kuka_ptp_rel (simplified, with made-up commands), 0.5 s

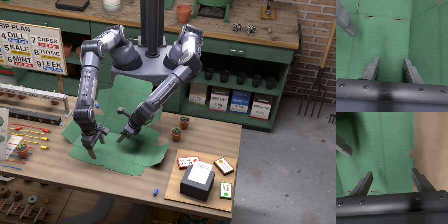R joints 7 68 -10 44 -1 69 -77, 646 -265 876, -5 18 -98, 92 -37 -11, 83. L joints -9 85 32 49 -23 58 -81, 549 -162 862, -20 -49 -85, -93 38 0, 52. Torso joints 574. Base. Camera 1892 -64 2160, -76 7 -65, 6 100 4

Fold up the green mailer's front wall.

R: PTP_REL {A1 3.23, A2 8.34, A3 1.29, A4 -14.09, A5 1.19, A6 10.22, A7 -1.80}
R: GRIP(110.0)
L: PTP_REL {A1 2.49, A2 -7.92, A3 -0.29, A4 15.02, A5 -0.16, A6 -6.05, A7 3.60}
